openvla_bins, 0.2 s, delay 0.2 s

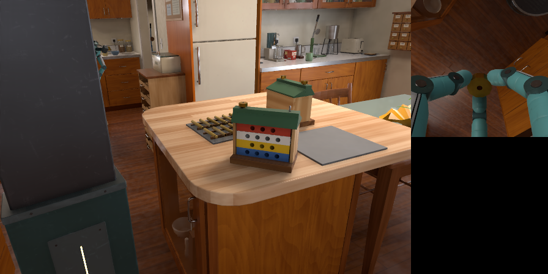R -466 -238 1210, 3 93 37, -81 24 -54, 23, tips 0 -19 151, 17 10 151, -17 10 151. Base. Camera 1377, -3 -93 -37

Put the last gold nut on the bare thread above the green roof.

128 128 128 128 128 128 13 128 128 128 128 128 128 128 128 128 143 128 121
